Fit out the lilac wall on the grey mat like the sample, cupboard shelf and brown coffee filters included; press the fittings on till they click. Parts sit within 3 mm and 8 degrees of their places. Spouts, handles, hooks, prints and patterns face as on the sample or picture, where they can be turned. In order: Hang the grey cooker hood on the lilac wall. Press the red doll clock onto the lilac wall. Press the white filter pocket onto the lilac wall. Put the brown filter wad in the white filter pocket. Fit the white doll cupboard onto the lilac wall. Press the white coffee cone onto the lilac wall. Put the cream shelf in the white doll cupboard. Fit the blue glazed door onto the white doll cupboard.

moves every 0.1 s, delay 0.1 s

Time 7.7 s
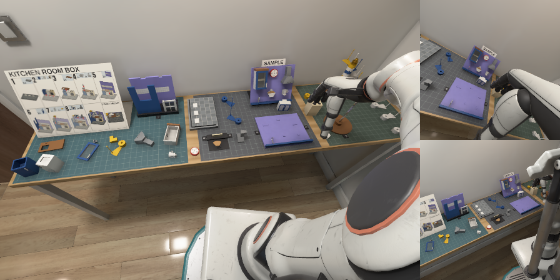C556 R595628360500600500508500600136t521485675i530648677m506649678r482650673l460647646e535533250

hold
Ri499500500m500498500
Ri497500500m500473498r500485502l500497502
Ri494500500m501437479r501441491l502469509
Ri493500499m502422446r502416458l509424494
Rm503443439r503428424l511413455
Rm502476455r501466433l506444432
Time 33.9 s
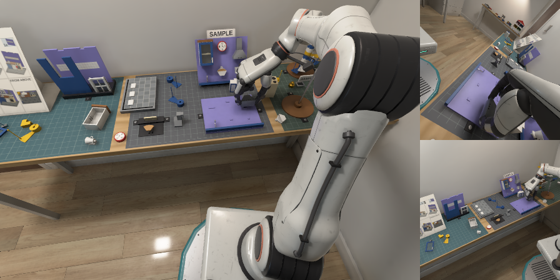C556 R537637386499600501401499485030t521531676i521601678m509564589r486561579l469559572e550544299

R500504499501499501500
R500504498501499501500
R500504498
R500504499
R500504499
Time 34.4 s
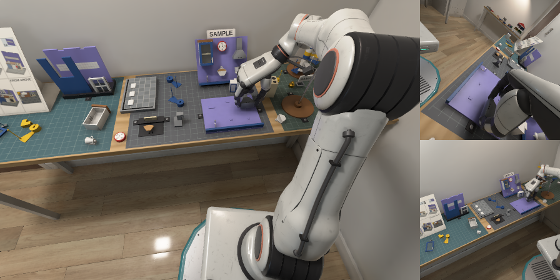C556 R537639386498600502401498483031t521531677i521601678m509564589r486561579l469559572e550544299

R500504499
R500506499t501532492
R500507499
R500499499500500500500
hold
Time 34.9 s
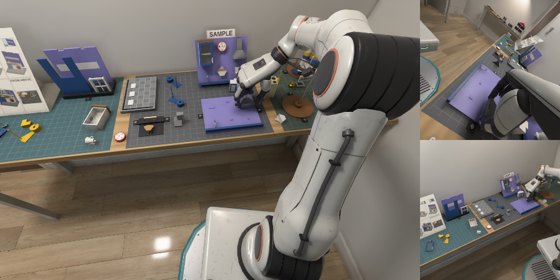C556 R537640386498600502401499483030t521531676i521601678m509564589r486561579l469559572e550544300

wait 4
Rt501529493i505472493
Rt500513498i502487498
Rt500499500i499500500
Ri499501500
Rt500499500i500502500
Rt500499500i500502500
Rt500497500i500503500
Rt500494500i500506500m500498507r500500504l501498505
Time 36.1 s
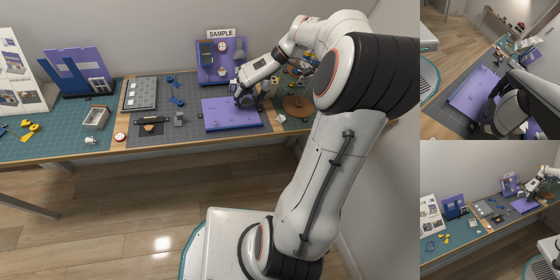C556 R537640386498600502401499483036t521527677i521605678m509564589r486561579l469559572e550544299

Rm500497510r500498505l500498505
Rt500497500i501503500m500498512r500497510l501497509
R500499499m500500509r500499506l500499505
R500496499m500501506r500500505l500500504
R500490499m500500504r500500503l501500502
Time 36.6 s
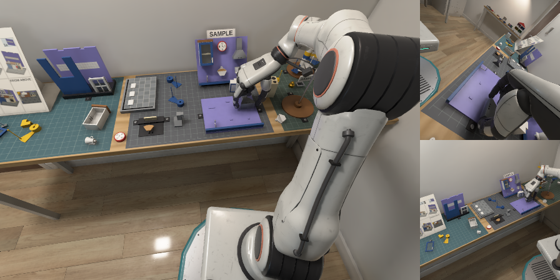C556 R537640386498600502401499483041t521523677i521610678m509562602r486558589l469556581e550544300

R500483499r500500503l501499503
R500478499r500500503l501500502
R500480500r500499502l501500502
R500484499
R501492499r500499501
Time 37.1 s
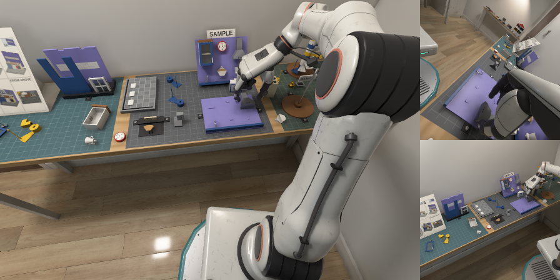C556 R537630386498600502401499483041t521523677i521610678m509561605r486558593l470556584e549543297

hold
R500499499
hold
R500499499
Rt500499500i500503500
Rt500489502i499514502
Rt500475502i499527501
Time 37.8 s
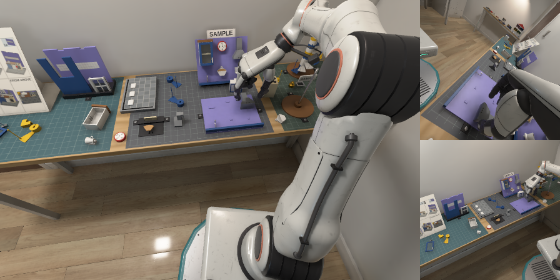C556 R537630386498600502401499483046t521520677i521614679m509561605r486557594l470556584e549543297

Rt500470500i500528499
Rt501475497i501524496
Rt500485497
Rt500492498
hold
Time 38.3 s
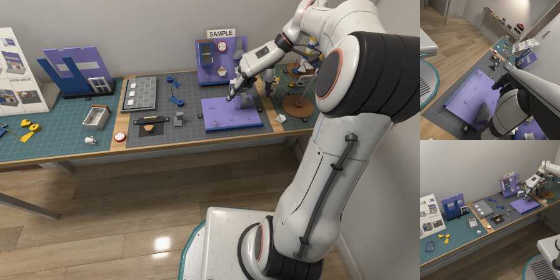C556 R537630386498600502401499483098t521485675i521648676m509561605r486557594l470556584e549543297

Rt500503501i500499500
R500495499t500509501i500494502
R499489498t500514501i500489502
R490484496500499500500t500513500i500485501
R478483492500498500500t500511500i500488500
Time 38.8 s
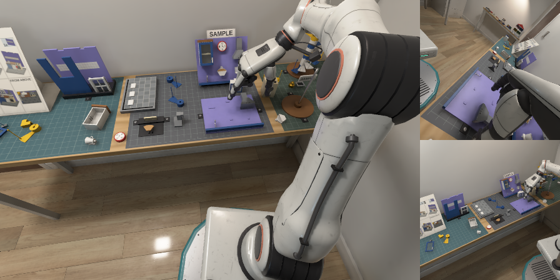C556 R535626385498600502401498483079t521498677i521636679m509561605r486557594l470556584e549542296

R466489489500496500500t500512500i500491499
R456495485500494500500t500514500i500489500
R451499484500493500500t500513500i500488500
R451499484500491500500t500511500i500487500
R451499484500490500500t501509495i500488494
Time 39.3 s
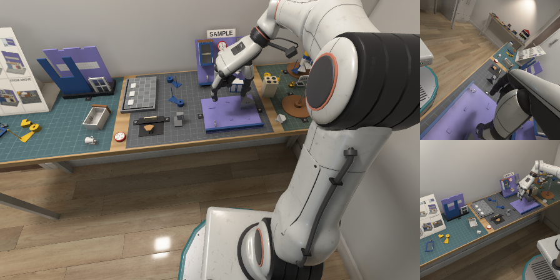C556 R512623378499600502404500471052t521517677i522618678m509561605r486557594l470556584e541539290

R451499484500489501500t500509489i500488487
R451498484500489501500t501508486i502488480
R451499484499488501500t500504490i502491485
R451499484499487501500t501504491i501497492
R450500484500487501500t501509491i500497499
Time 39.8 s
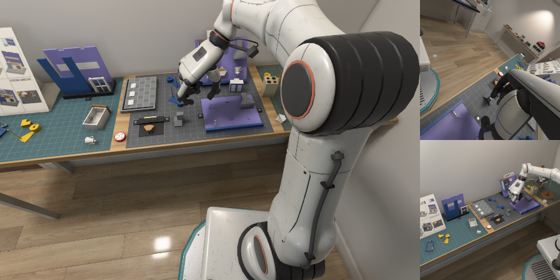C556 R487623370500600501412500453032t522528663i524600658m509561605r486557594l470556584e535539290

R451499484500487501500t501505495i500499499
R451499484500487501500t502502497
R451499484500487501500t502499499
R451499484500487501500t500500499
R452499484499488501500
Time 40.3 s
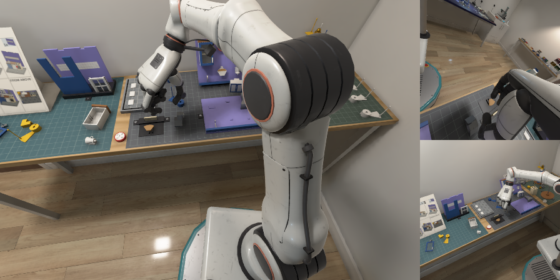C556 R457623361500600501428501430026t525533655i524599656m509561605r486557594l470556584e522544296

R451499484499489501500
R452499485500490501500
R452499485500491501500
R451500484500492501500
R453502484500493501500
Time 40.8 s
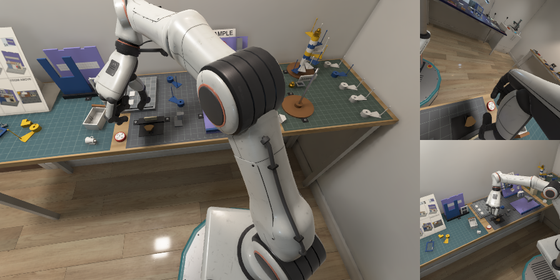C556 R432623353501600500442500419026t524533655i524599656m509561605r486557594l470556584e510550300

R460508487500495501500
R469518490500497501500
R481524494
R492524497
R499518500
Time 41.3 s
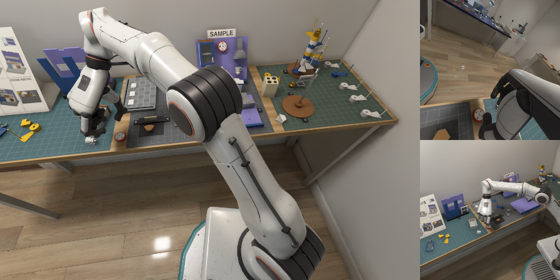C556 R415632347501600500448500414025t524533655i524599656m509561605r486557594l470556584e497560304

R501512500
R502506500
hold
R501499500
hold
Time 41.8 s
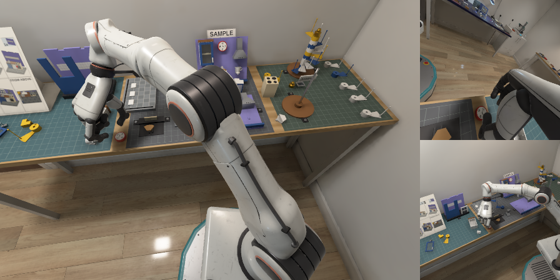C556 R414636348500600500448500415025t524533655i524599656m509561605r486557594l470556584e497560304

hold
hold
hold
R502499500
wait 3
R501502499
R501505500
R500510501
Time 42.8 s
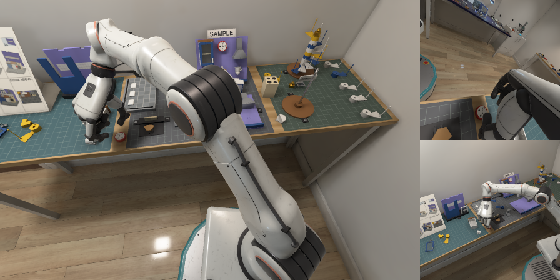C556 R415637348500600500448500415025t524533655i524599656m509561605r486557594l470556584e498560304

R500513501
R501514500500499501500
R501511500
R501510500
R501510499
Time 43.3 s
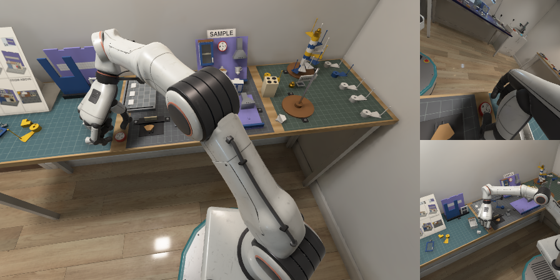C556 R415644348500600500448500414025t524533655i524599656m509561605r486557594l470556584e497562305

R501508499501500500500
R501504499
R501501499
hold
hold
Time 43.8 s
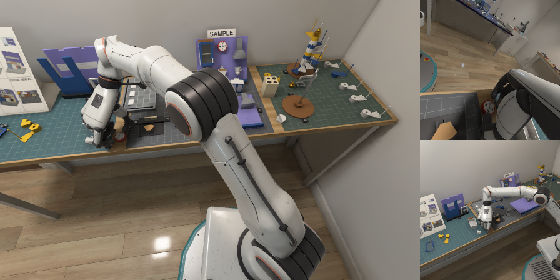C556 R415647348500600500448500414025t524533655i524599656m509561605r486557594l470556584e496562305

Rt500504499i500497500
Rt501507499i501495500
Rt501506500
Ri500495500
Ri500495500
Rt500498500i499500500
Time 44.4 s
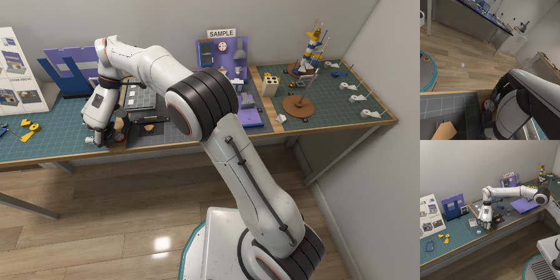C556 R415647348500600500448500414017t524539655i524593656m509561605r486557594l470556584e496562305

Rt499501499i500498499m500500499r500500499l500500499
Rt500504498i501496498m500500496r500500496l500500496
Rt500506498i501493498m500499495
Rm500500495r500500496l501501496
Rt501507498i501493498m500500495r500500496l501501496
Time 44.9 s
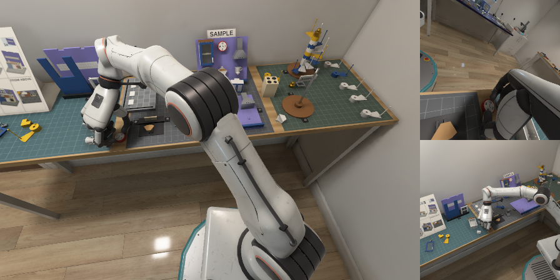C556 R415647348500600500448500414016t524539655i524592656m509561600r486557590l470556581e496562305

Rt501508497i501492497m500500495r500500496
Rt501509497i502491497m500500496r500501496l500501497
R501498500m500501496r500501496l500501497
R501491500t500508497i501492497m500501496l500501497
R501482499t500505498i500495498m500501496r499501496l500501497
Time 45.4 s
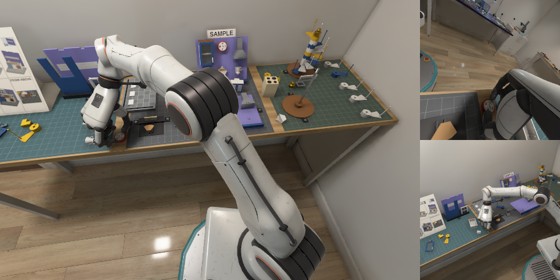C556 R415647349500600500448500414017t524539655i525592657m509562594r486558584l470558576e496562305

R504468500m500501497
R510457504500501500500t501505498m500501497r499502498l500501498
R523455510500507500500t501506498i501494498m500501498r500502498
R535462515499513500500t501507498
R545474519499521500500i501493497r500502499
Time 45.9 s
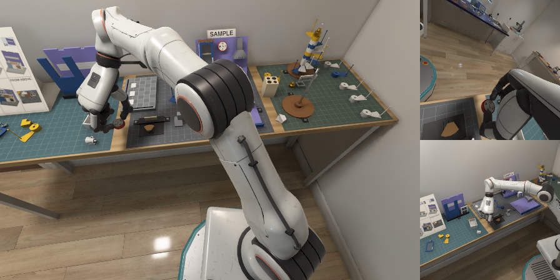C556 R424626353499600500440500420018t524539655i524592657m509564589r486560580l469559573e505554302

R548489520500527499500t501509497i502492497
R546496518500529499500t501510496i502491496
R542498517500529500500t501511496i502490496
R538499516500529500500i501489495
R536499515501529499500
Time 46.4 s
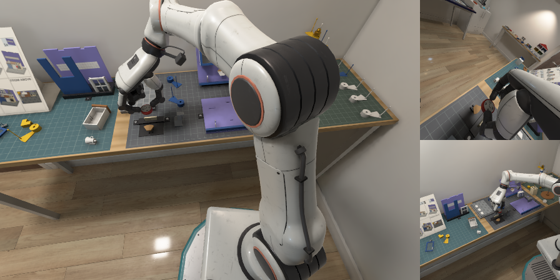C556 R446623363499600499409499458018t524539655i525592657m509564589r486561580l469559572e521543294

R535499514501529499500
R534499513501529500500
R533499513501529500500
R533498514502529499500
R533498514502530499500
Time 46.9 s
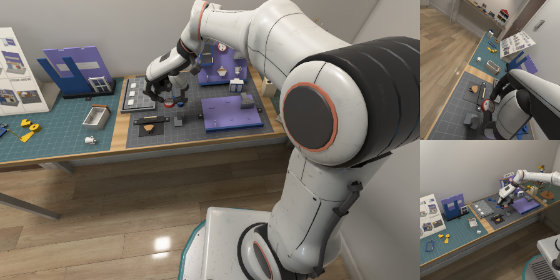C556 R466623372499600499402499520018t524539655i524592657m509564589r486561580l469559572e534535277

R533499513501530499500
R533499514501529499500
R534499514501529499500
R535498515501530499500
R537498516501530498500
